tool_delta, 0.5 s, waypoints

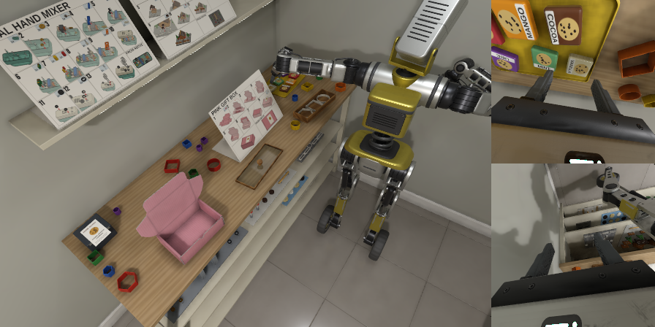R 824 990 1262, -34 91 23, -58 -1 -82, 72. L 82 1046 1627, -30 91 27, -66 1 -75, 69. Base. Camera 1133, -7 74 67, 100 10 0

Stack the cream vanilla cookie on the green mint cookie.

R500500500 L495513511500500501497 B500500500
